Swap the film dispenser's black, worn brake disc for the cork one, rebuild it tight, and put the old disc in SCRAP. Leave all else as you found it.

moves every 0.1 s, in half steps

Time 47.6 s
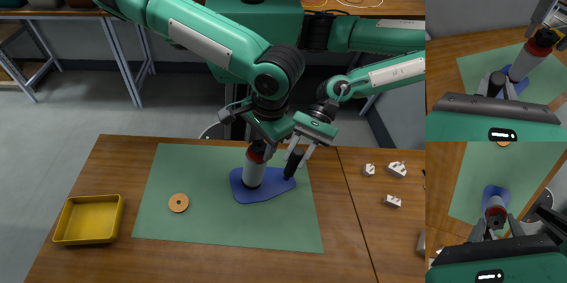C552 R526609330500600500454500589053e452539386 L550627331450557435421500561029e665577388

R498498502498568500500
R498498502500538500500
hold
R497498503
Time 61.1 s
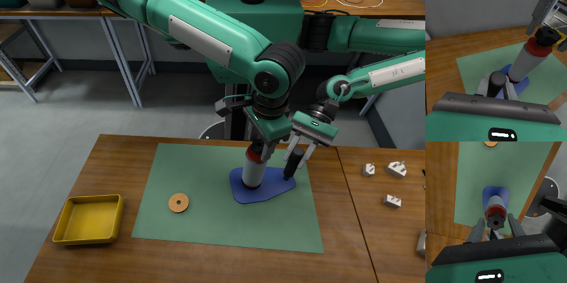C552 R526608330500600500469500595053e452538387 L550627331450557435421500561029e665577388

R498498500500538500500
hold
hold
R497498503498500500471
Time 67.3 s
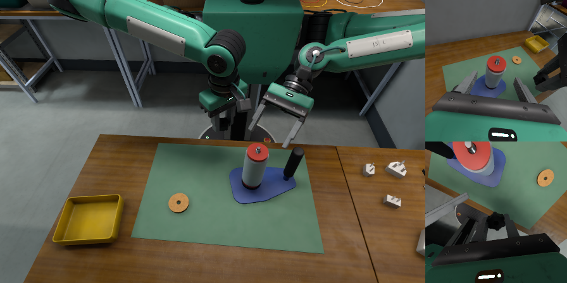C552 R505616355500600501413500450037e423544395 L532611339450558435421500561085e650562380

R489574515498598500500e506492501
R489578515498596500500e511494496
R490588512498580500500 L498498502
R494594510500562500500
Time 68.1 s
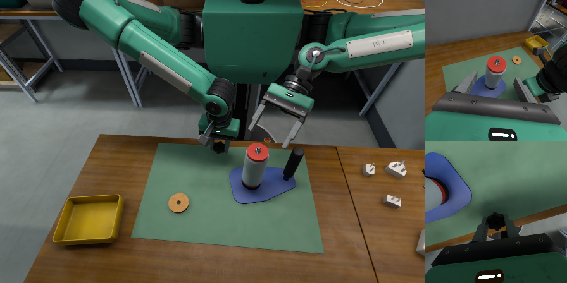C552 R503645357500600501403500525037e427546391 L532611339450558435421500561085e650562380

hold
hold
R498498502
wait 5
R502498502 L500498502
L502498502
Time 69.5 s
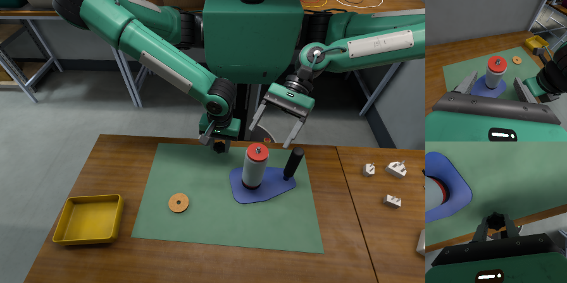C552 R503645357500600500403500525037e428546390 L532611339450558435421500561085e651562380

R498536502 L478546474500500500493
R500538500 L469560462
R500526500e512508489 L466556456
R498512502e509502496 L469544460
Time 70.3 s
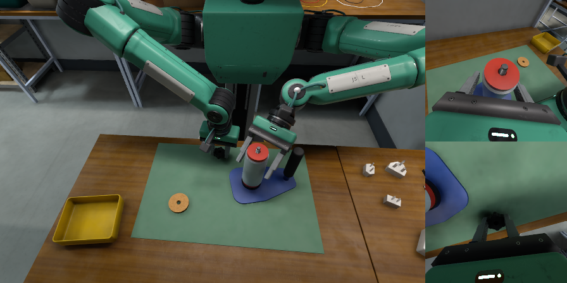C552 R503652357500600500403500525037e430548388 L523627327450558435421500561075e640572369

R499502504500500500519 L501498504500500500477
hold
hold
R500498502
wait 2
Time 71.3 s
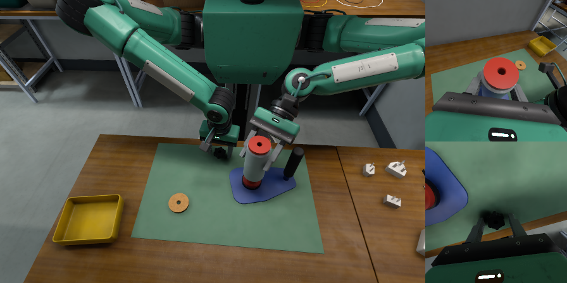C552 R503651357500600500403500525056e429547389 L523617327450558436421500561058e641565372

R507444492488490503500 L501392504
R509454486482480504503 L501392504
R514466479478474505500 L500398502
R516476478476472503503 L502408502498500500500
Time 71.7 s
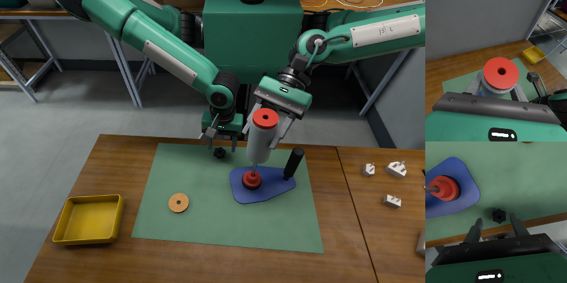C552 R505641354499599489401500512063e430542393 L523594327450558436421500561058e641553379

R518482478476472501500 L515430501
R518484478473472500503 L531450502e526488525
R520484477473472500500 L557476498e547506529
R520484479475472497500 L579490497e567524535
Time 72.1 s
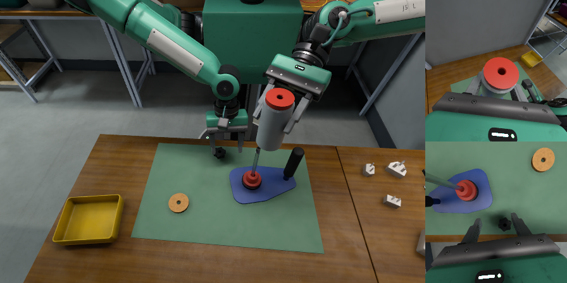C552 R509637349503595470400500491069e432539394 L530584326450557435421500561058e647550385

R520488479475472497500 L597498495e579538542
R520490479474474495505 L603498494e580542548
R521490481476474493500 L601498495e574544550
R521490481476472491500 L593498496e566544549
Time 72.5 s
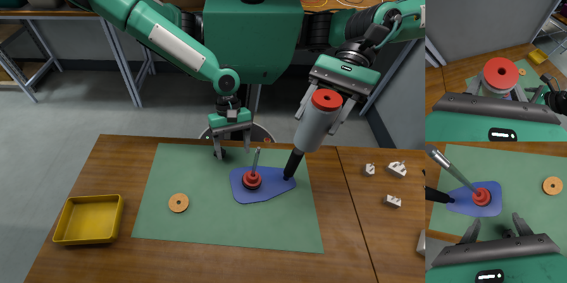C552 R513635344513588455404500471074e430538395 L552584325450557435421500561058e665559396

R521494481476472491500 L575498496e547536539
R521496481478472491504 L555498498
R519496482479472488500 L527498500
R517494484479474488500
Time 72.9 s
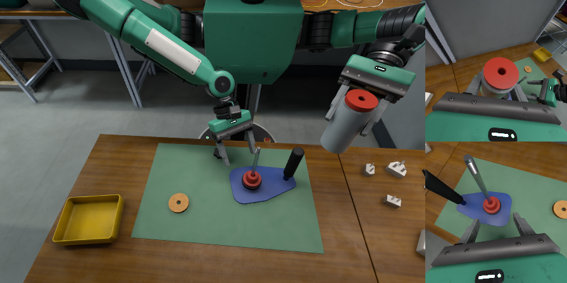C552 R518634340530578445412500452078e425543394 L564584324450557435421500561058e673565403

R514494489483480489500e474532493 L496496501
R511496494488486492500e482524494
R505498497493492495500e489516496
R502498500
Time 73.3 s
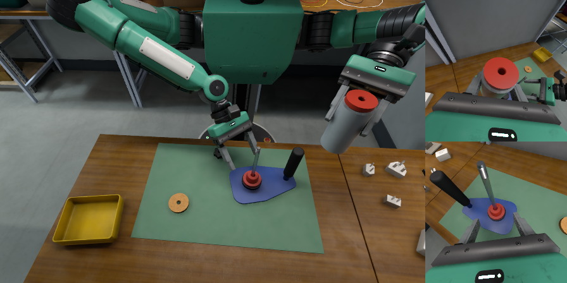C552 R520633338540571443418500443078e421548393 L564584324450557435421500561058e673565403

L499498504
R498498502
hold
hold
R508510488
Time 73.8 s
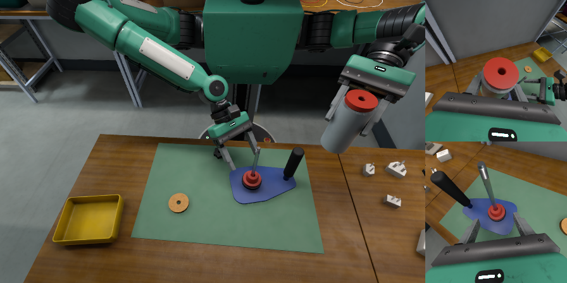C552 R521633337541571442418500442078e421548393 L564584324450557435421500561058e673565403

R517522476
R524532468
R523536466500500500491e529530463
R519532473e524528468
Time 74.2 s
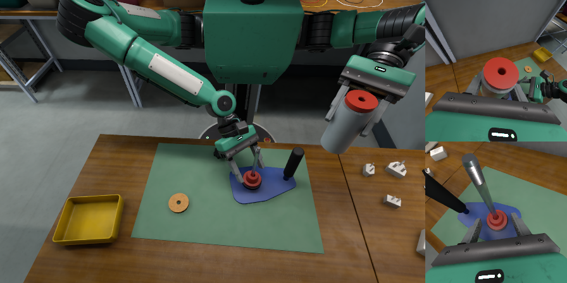C552 R526641330540571443418500442069e426554386 L564584324450557435421500561058e673565403

R511524483e513526477
R505514495e505518487
Re503506495
hold
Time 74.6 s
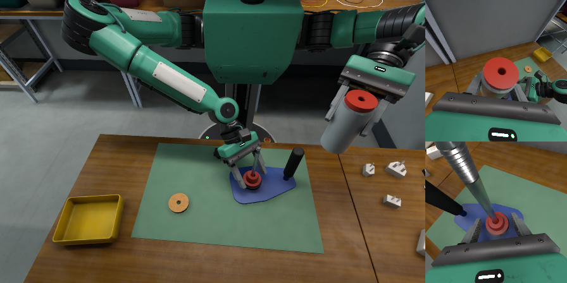C552 R527644328540571443418500442069e428557383 L564584324450557435421500561058e673565403

R498498502500500498469
hold
hold
hold
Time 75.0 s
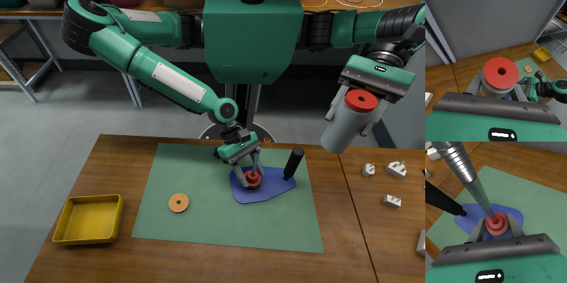C552 R527644328541571443418500442050e427558383 L564584324450557435421500561058e673565403

hold
hold
R498470502e507470513
R498440502
R499414504
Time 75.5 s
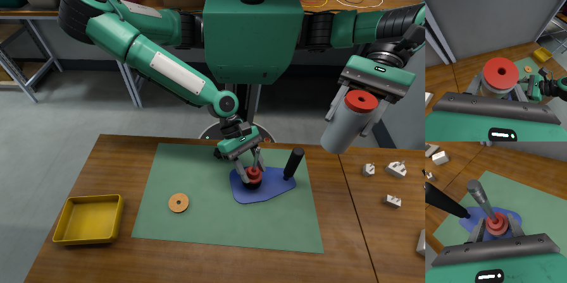C552 R527636328541571443418501442050e428552386 L564584324450557435421500561058e673565403

R498402502e511422549
R498392500e514418556
R498392502e510430555
R498398502e502450547
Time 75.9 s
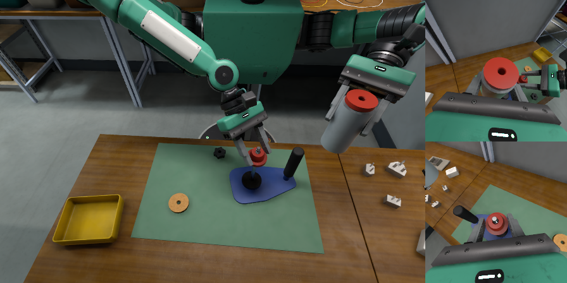C552 R527613328541571443418500442050e430536398 L564584324450557435421500561058e673565403

R494408501
R482432504
R464454506
R439478509
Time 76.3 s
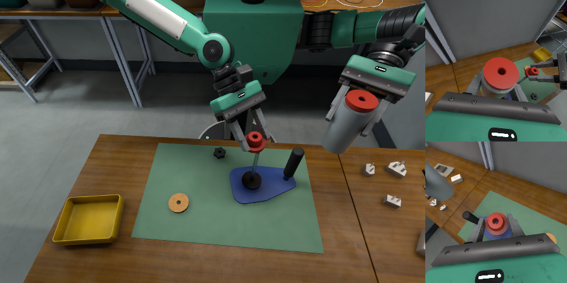C552 R522600329541571442418500442050e425532405 L564584324450557435421500561058e673565403

R417496512e432522535
R411524513e429534530
R421550511e424562510
R442576508500498502500e433584486
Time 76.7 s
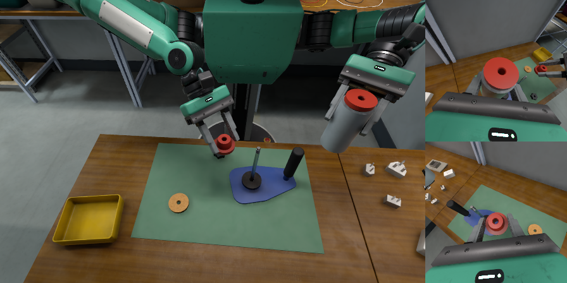C552 R505607330541571442418500442050e409540411 L564584324450557435421500561058e673565403

R458594505e449586474
R468602505500500500500e464572475
R475602507e470578474
R477600507e470590474
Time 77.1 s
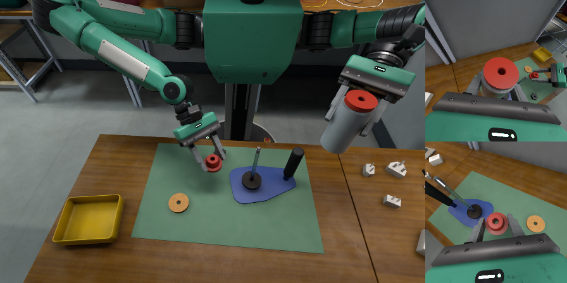C552 R498630331541571443419500442050e400557406 L564584324450557435421500561058e673565403

R478600505e476586474
R486590503e487568476
R497574503e499554476
R500552502e499536484
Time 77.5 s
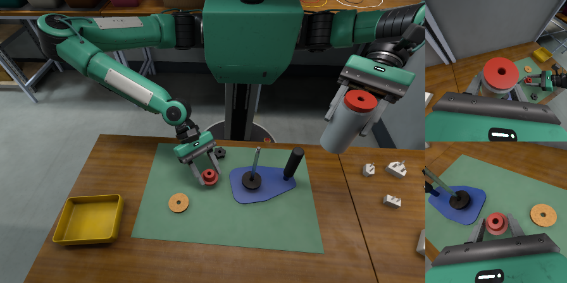C552 R496648331541571443419500442050e396572401 L564584324450557435421500561058e673565403

R500532502500500500519
R501514504
hold
R498498502
hold
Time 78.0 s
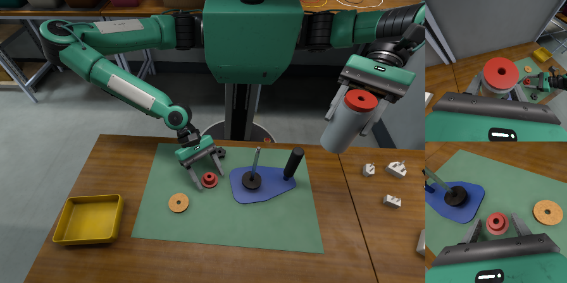C552 R496651331541571443419500442069e396576400 L564584324450557435421500561058e673565403

hold
R500498502
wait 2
R500474502
R500450502e506464509
R507432505e509450512
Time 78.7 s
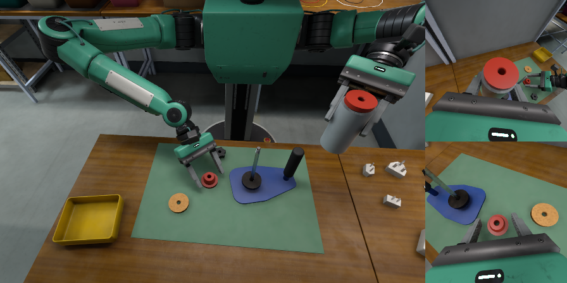C552 R496646331541571443419500442069e396572402 L564584324450557435421500561058e673565403

R520428508500500500506e516450507
R546448513e531466483
R569472516500500500511e546480459
R582494519e558490447
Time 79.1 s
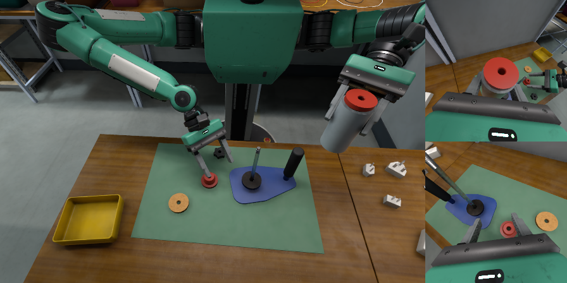C552 R505635333541571443419500442069e402564399 L564584324450557435421500561058e673565403

R584500521498500500514e562496444
R569500518e553500454
R548498514
R524498509
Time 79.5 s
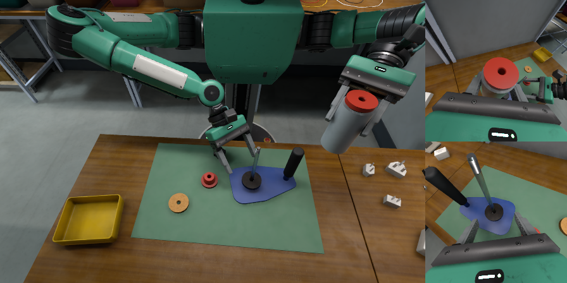C552 R520636337541571442419500442083e413563390 L564584324450557435421500561058e673565403

hold
hold
hold
hold
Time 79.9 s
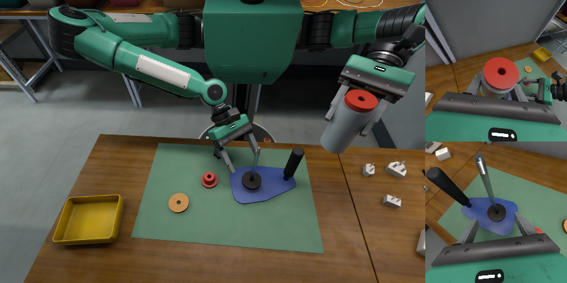C552 R521636337541571442419500442083e414563389 L564584324450557435421500561058e673565403

R508512490
R515524476500500500497
R522534469
R521536467500500500495e530524469
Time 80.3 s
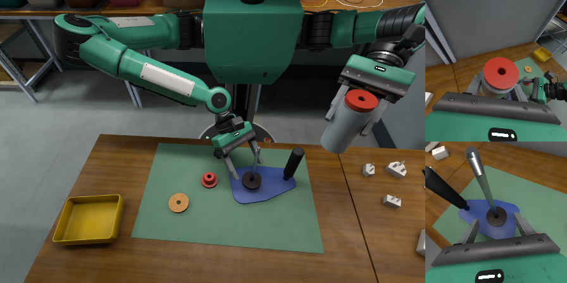C552 R524640332541571443419500442080e417567385 L564584324450557435421500561058e673565403

R517532476e525524474
R511526485e517520482
R503514495
hold
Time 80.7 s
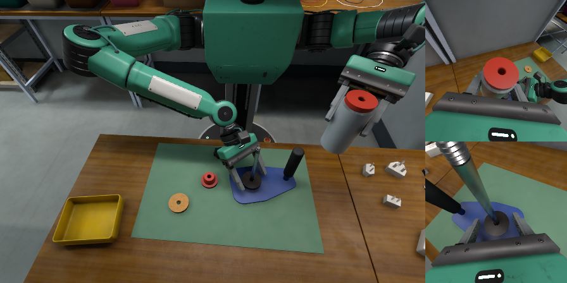C552 R527646328541571443419500442075e421571381 L564584324450557435421500561058e673565403

hold
R498498502500500500469
hold
hold
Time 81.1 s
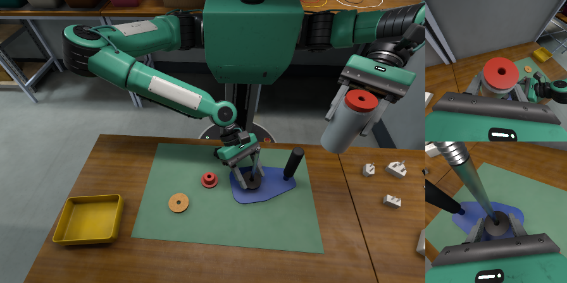C552 R527646328541571443419500442056e421571381 L564584324450557435421500561058e673565403

hold
hold
hold
R498470502
R498438502e499458516
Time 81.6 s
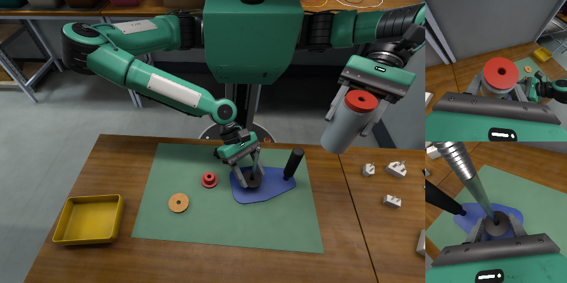C552 R527642328541571443419500442056e421570382 L564584324450557435421500561058e673565403

R499410504e500436527
R499396504e501428535
R498390502e500432537
R498390500e498442537
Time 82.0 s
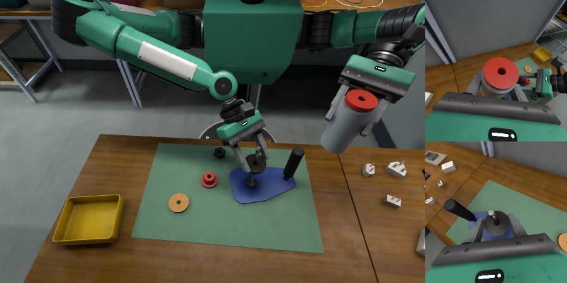C552 R527620328541571443419500442056e420555389 L564584324450557435421500561058e673565403

R498392500e499450533
R498402498e498462529
R488424492e492478522
R473452481
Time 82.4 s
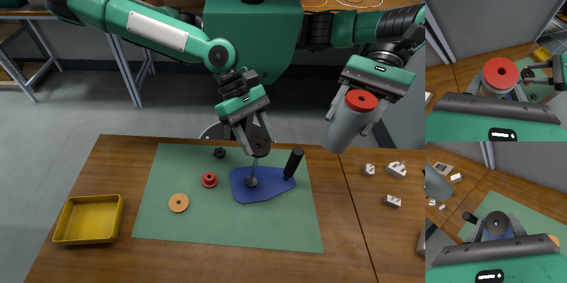C552 R526603328541571443419500442056e419546396 L564584324450557435421500561058e673565403

R451476461
R433496447
R427522444
R431544447e467544497
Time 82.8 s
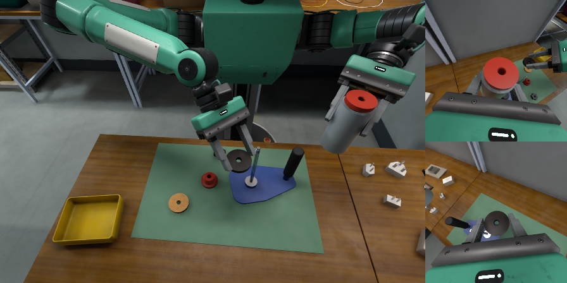C552 R512604316541571443419500442056e412552397 L564584324450557435421500561058e673565403

R446570458e476544491
R458590468e486548483
R466600475e486550483
R469602478e490550482
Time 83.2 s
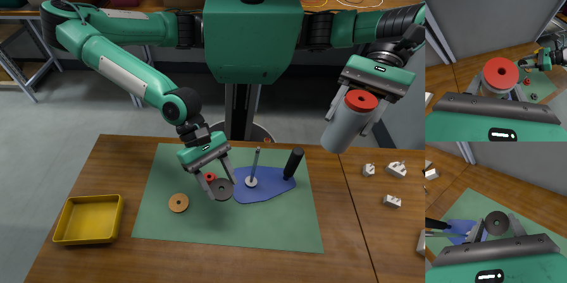C552 R503623308541571443419500442056e408562395 L564584324450557435421500561058e673565403

R471602480e493554479
R474602483e495556478
R484594491e500552480
R493576497500500498500e504546481
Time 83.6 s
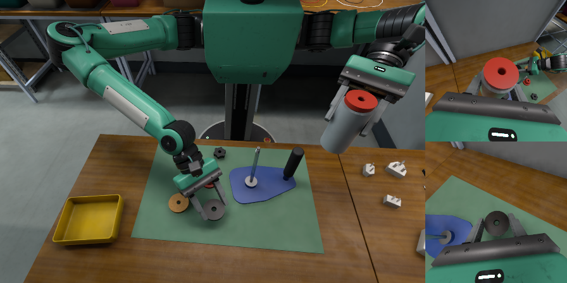C552 R499645305541571443419500442056e407573391 L564584324450557435421500561058e673565403

R498556502e505534485
R498534502500500500520
R501516504
hold
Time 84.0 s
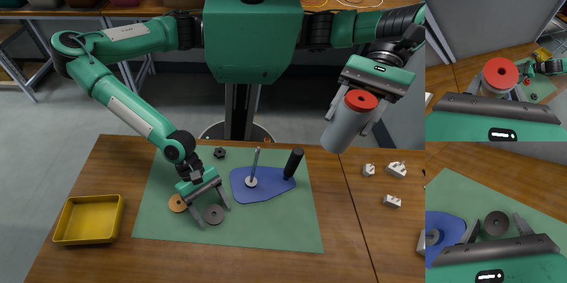C552 R499652305541571443419500442076e407578389 L564584324450557435421500561058e673565403

R500498502
hold
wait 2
R498470502
R495444505
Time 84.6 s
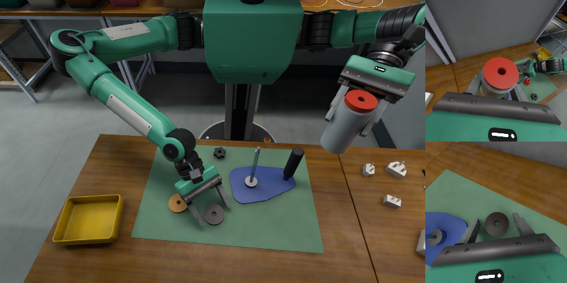C552 R498648304541571443419500442076e407577389 L564584324450557435421500561058e673565403

R475436518
R451452531500500500503e463476545
R428472544e446488561
R415492551e436504571
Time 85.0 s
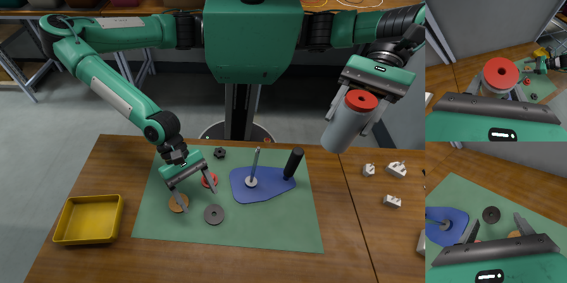C552 R487639311541571442419500442079e398572399 L564584324450557435421500561058e673565403

R409504554e434516575
R413504553500500500504e437520579
R430504544e454520563
R449502531e465524548
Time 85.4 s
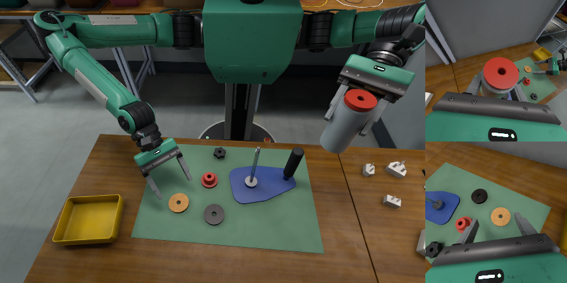C552 R470640321541571442419500442083e385575415 L564584324450557435421500561058e673565403

R475500516
R493500506
hold
R500498502
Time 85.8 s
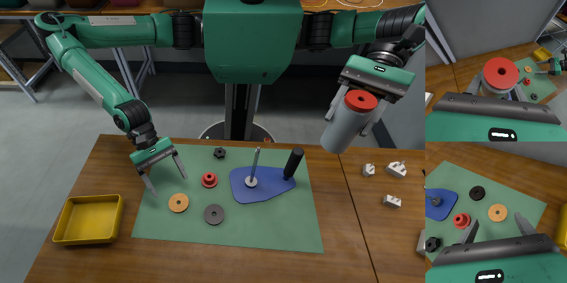C552 R468641322541571443419500442083e383578419 L564584324450557435421500561058e673565403

hold
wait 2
R508510490
R513524477500500500497
R518534468
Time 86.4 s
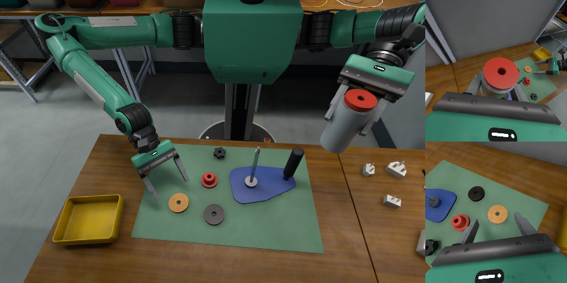C552 R469643320541571443419500442081e384578416 L564584324450557435421500561058e673565403

R520536467500500500494
R517532476
R511524485
R505512495
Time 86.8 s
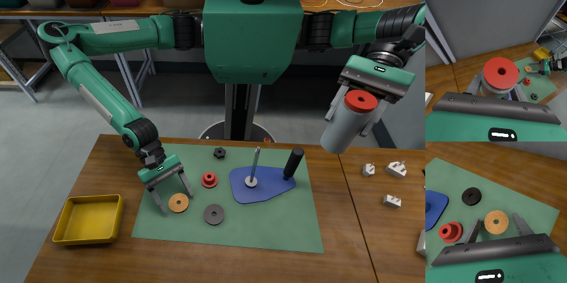C552 R472650314541571443419500442075e388580408 L564584324450557435421500561058e673565403

hold
hold
R498498502498500500469
hold
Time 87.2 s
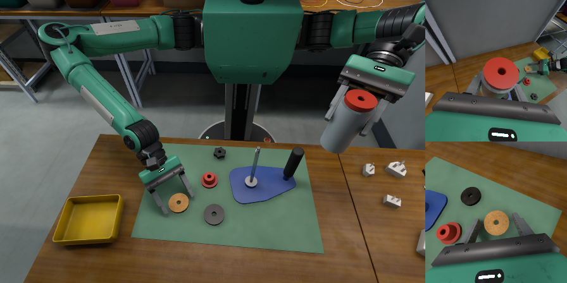C552 R473651314541571443419500442067e388581408 L564584324450557435421500561058e673565403

hold
hold
hold
hold
R500472502
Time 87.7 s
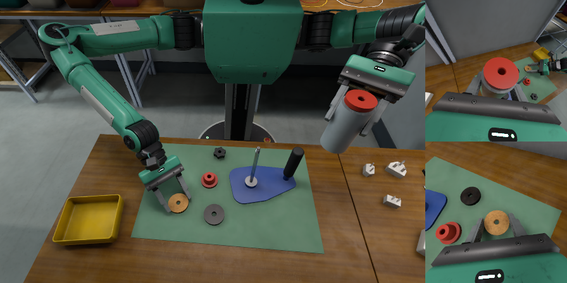C552 R472651314541571442419499442057e388581408 L564584324450557435421500561058e673565403

R503444503e502472508
R512420508e504460509
R526410515e508460507
R544412525e514460499
